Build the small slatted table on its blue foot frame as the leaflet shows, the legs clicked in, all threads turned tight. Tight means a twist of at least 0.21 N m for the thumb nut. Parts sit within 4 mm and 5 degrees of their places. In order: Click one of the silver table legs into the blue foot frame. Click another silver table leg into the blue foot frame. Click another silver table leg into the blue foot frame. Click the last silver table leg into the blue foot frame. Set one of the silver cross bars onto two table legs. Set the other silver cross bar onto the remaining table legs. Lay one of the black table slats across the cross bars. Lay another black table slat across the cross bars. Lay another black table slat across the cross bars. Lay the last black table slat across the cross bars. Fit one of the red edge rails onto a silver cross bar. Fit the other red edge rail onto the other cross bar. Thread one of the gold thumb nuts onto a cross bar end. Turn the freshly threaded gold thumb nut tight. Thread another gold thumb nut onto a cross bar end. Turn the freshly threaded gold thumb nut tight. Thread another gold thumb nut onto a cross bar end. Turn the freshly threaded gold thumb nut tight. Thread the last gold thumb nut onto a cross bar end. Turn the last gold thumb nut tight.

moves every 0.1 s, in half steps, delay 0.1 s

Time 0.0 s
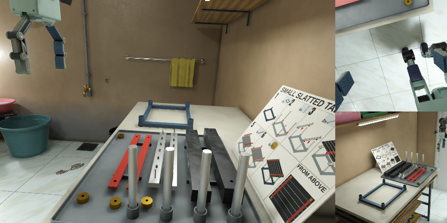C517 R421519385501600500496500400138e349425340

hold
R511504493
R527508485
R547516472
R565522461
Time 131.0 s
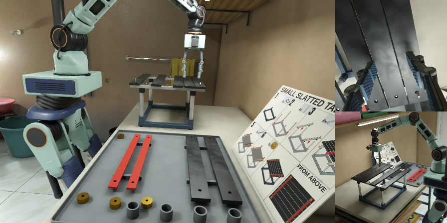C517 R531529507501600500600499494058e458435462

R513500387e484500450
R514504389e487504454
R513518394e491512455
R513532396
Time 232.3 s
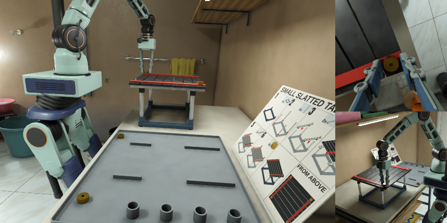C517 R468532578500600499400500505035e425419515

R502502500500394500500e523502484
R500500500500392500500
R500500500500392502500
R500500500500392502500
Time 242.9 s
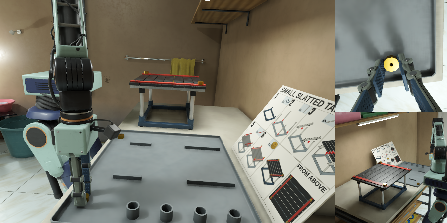C517 R450587358500600499506499400026e427451410

hold
hold
R500486500500500500490
R500470500
R500460500
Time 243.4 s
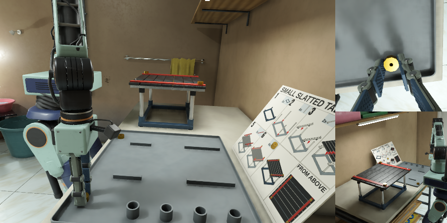C517 R450585358500600499506499400026e426449411

R500460500
R500470500
R500480500
R500490500
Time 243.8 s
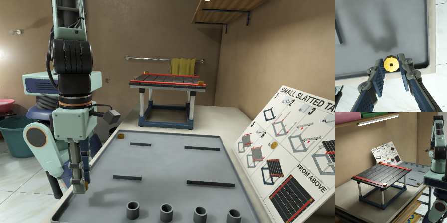C517 R450578358500600499506499400026e425445414

R500494500
R500496500
hold
hold
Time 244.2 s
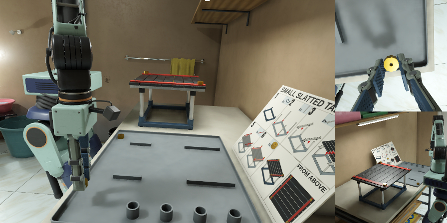C517 R450577358500600499506499400026e425444414

hold
B500502500
B500505500
B499509500
B498512500
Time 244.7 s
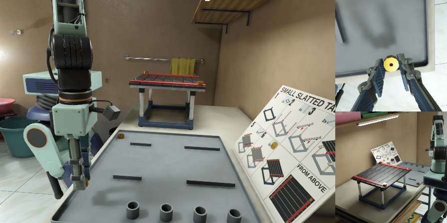C517 R450577359500600499506499400026e425444416

B498517500
B498521500
B497525500
B497528500
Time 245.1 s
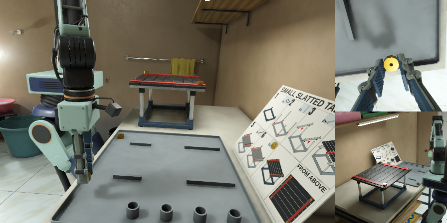C517 R449577367500600499506499400026e424444425

B497531500
B496533500
B496535500
B496536500
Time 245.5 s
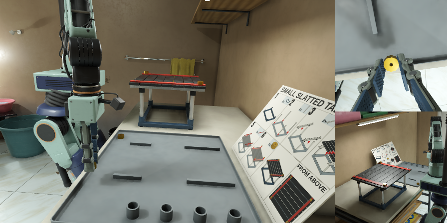C517 R448577381500600499506499400026e423444439

B496537500
B495538500
B495538500
B496537500
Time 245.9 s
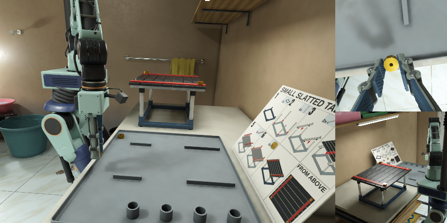C517 R447577397500600499506499400026e422444456

B496536500
B496534500
B497532500
B497530500
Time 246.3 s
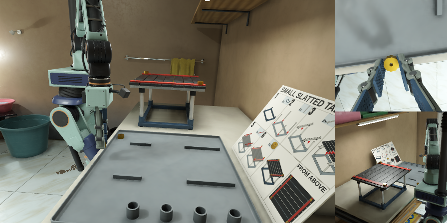C517 R446577413500600499506499400026e421444471

B497527500
B497523500
B498520500
B498516500
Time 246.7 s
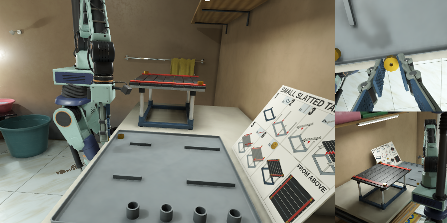C517 R445577424500600499506499400026e421444481

B499511500
B499507500
hold
hold
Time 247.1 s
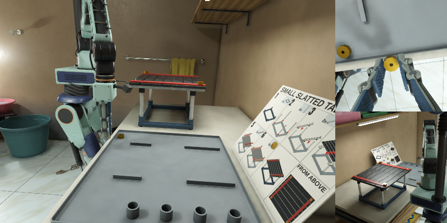C517 R445577428500600499506499400026e420444485

hold
hold
hold
R500480502
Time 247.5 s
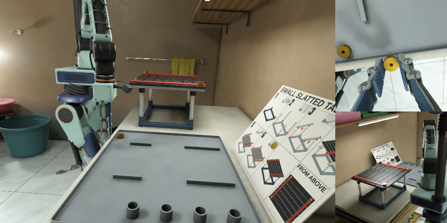C517 R445577428500600499506499400026e420444484

R502460508500494500500
R509444535500472500500
R515438562502448500500
R519434578502434501500
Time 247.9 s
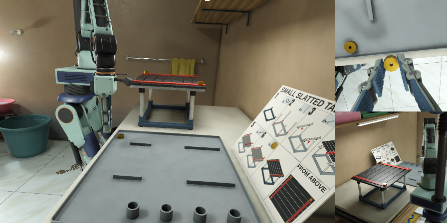C517 R446568433500600499520499402026e417435492

R522432581502428501500
R523432583502428501500
R521432583502428501500
R521432583502428501500
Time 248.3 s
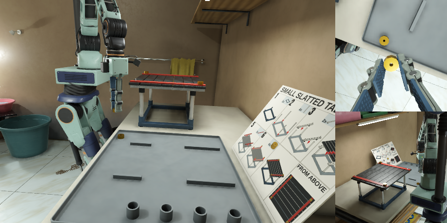C517 R451553451500600499567499426026e412422505

R523432583502428500500
R523430585502428500500
R521432585502428501500
R522436587502426501500
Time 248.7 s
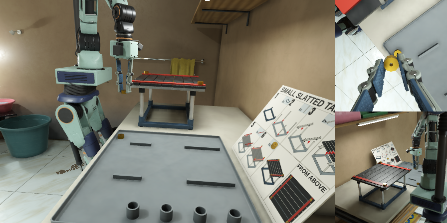C517 R456538469500600498596500471026e406414521

R524440587502430501500
R523452585502444500500
R521466577502460500500
R515480560502478501500
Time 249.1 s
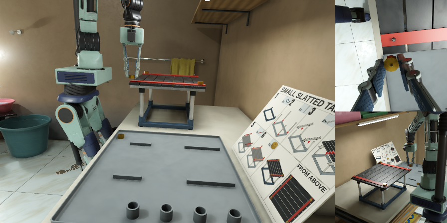C517 R460527486500600498599501514026e402410532

R512490538
R507498519
R501504506
R500504500
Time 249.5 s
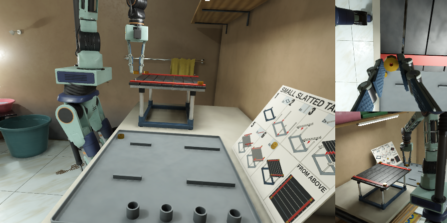C517 R462525495499600498597501524026e401409538

hold
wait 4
R500500498
hold
hold
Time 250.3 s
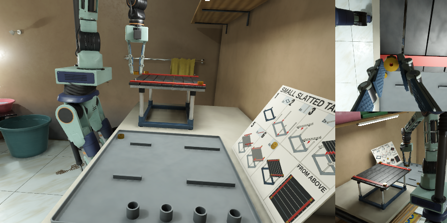C517 R462525495499600499597501524026e402409537

hold
R501510494501500498500
R499520488501498498500
R499522488
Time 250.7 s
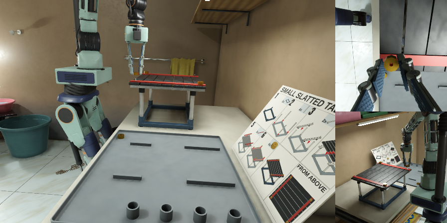C517 R462528493500600499597500524026e402409535

R499516494
R500512500
R500510500
R500510500
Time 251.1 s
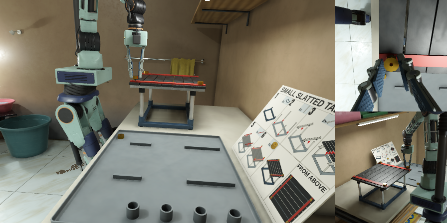C517 R462531493500600499597500525026e403410533

R500510500
R500506500
R500502500500508500500
R500502500500546500500
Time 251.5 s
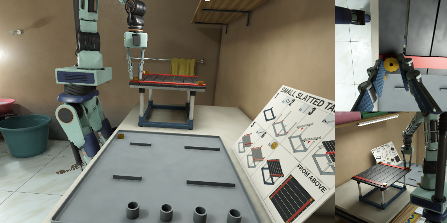C517 R462532493500600499597500522026e404410532

R500502500500586500500
R500502500500606500500
R500504500500608500500
R500504500500610500500
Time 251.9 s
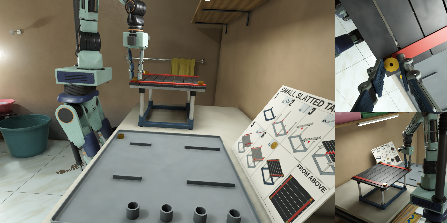C517 R462532493500600499589499454026e405410534

R498504500500612500500
R498504500500610500500
R498504500500608500500
R498504500500610500500
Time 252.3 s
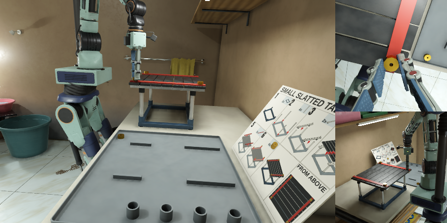C517 R463532493500600499527499404026e406410535

R498504500500612500500
R498504500500610500500
R498504500500610500500
R498504500500610498500
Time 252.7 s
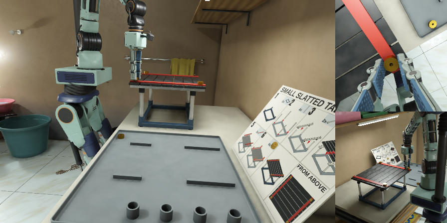C517 R463532493500600499448499414026e406410536

R498504500500610498500e498500499
R499504502500608500500
R499504502502610500500
R499504502502612500500
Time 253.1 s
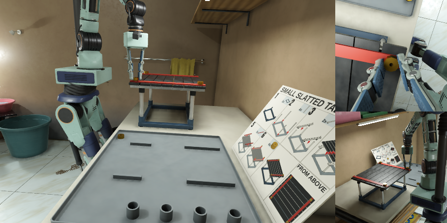C517 R462532492500600499402500479026e406410536

R499504502502610500500
R499504502502610500500
R500504502500610500500
R500504502500612500500
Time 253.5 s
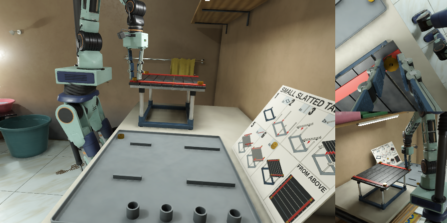C517 R462532493500600499418501557026e407410537

R500504502500610498500
R500504502500610498500
R500504500500610498500
R500504500500610498500
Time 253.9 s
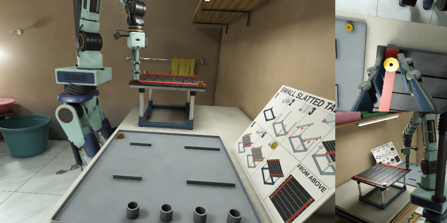C517 R462532493500600499475501597026e408410538

R500502500500602500500
R500502500500564500500
R500502500500526500500
hold
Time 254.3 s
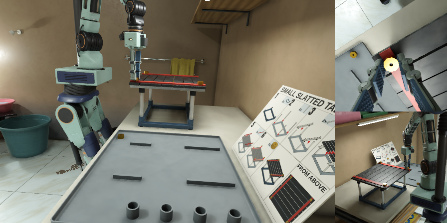C517 R462532493500600499534501594026e408410538

hold
R500504500500498500510
R500504500500498500509
R500502500500500500500
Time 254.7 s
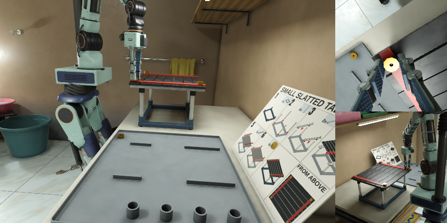C517 R462532493500600499534501594035e409410538

hold
R500498500500492500500
R500500500500456500500
R500500500500416500500
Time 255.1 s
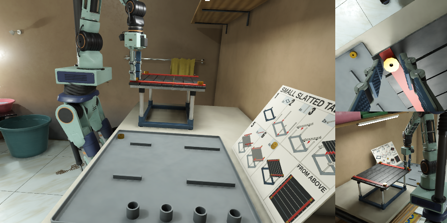C517 R462532493500600499528501596035e409410538

R500500500500396500500
R500500500500392500500
R500500500500392500500e492500492
R500500500500392500500
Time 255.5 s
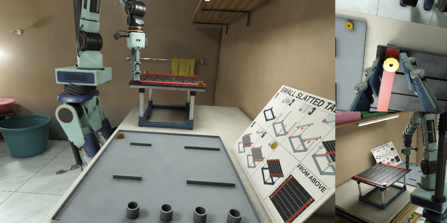C517 R462532493501600499445501583035e407410537

R500500498500394500500
R500500500500392502500
R500500500500392502500
R500500500500392500500
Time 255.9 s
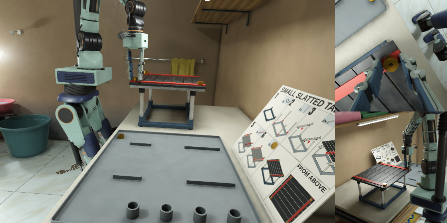C517 R462532493500600499402500517035e407410536

R500500500500394500500
R500498500500392500500
R500500500500392500500
R500500500500392500500
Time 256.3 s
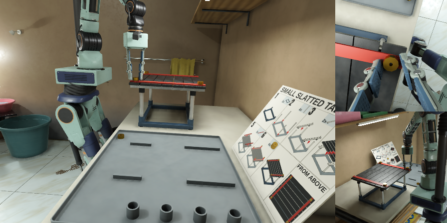C517 R462532493501600499419500441035e406410536

R500500500500392500500
R500500500500394500500
R500500500500392500500
R498500500498392500500
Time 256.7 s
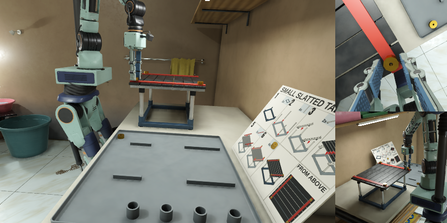C517 R462532493501600499487499401035e406410535

R500500500498392500500
R500500500500394500500
R500500500500392500500
R500500500500392500500e493500489
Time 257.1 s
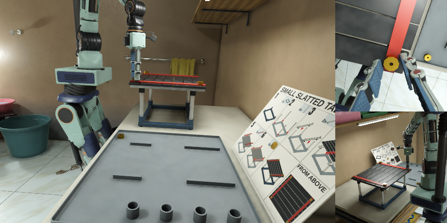C517 R462532493501600499562499422035e405410534

R500500500498392500500
R500500498498392500500
R500500502500392500500
R500500500500392500500
